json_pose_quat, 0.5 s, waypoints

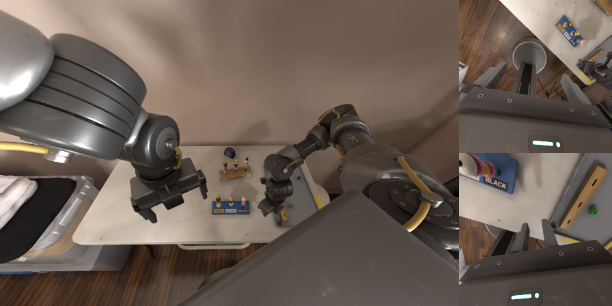R 287 -322 93, 0 0 -100, 10 -99 0, 26. L 317 -10 430, 0 0 -100, 0 -100 0, 110. Base. Camera 120 -38 780, 60 -32 -73, -47 -88 0
{"right": {"position": [0.287, -0.322, 0.093], "rotation": [0.000, 0.999, 0.052, 0.000], "gripper": 0.026}, "left": {"position": [0.317, -0.010, 0.430], "rotation": [0.000, 1.000, 0.000, 0.000], "gripper": 0.110}, "base": [0.000, 0.000, 0.000]}

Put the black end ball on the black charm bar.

{"right": {"position": [0.255, -0.352, 0.067], "rotation": [0.001, 0.936, 0.352, 0.000]}}
